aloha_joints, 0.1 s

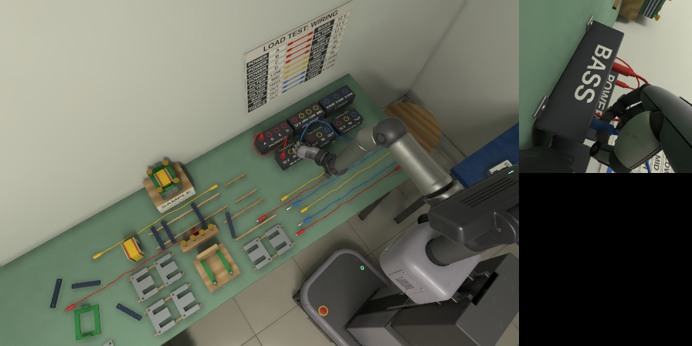R joints 103 10 10 96 -11 64 -74, 606 -148 53, 76 -45 -47, 58 79 18, 0, tips 11 29 90, 16 47 91, 6 37 53, -8 37 47. Torso joints 798. Base. Camera 232 446 1329, 28 -28 -92, -69 -72 1
[1.805, 0.169, 0.177, 1.668, -0.192, 1.121, -1.298, 0.00, 0.011, 0.029, 0.090, 0.016, 0.047, 0.091, 0.006, 0.037, 0.053, -0.008, 0.037, 0.047, 0.798, 0.000, 0.000, 0.000]

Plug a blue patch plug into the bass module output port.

[1.860, 0.124, 0.155, 1.693, -0.106, 1.026, -1.376, 0.00, 0.012, 0.028, 0.090, 0.016, 0.047, 0.091, 0.006, 0.037, 0.053, -0.008, 0.036, 0.047, 0.797, 0.000, 0.000, 0.000]
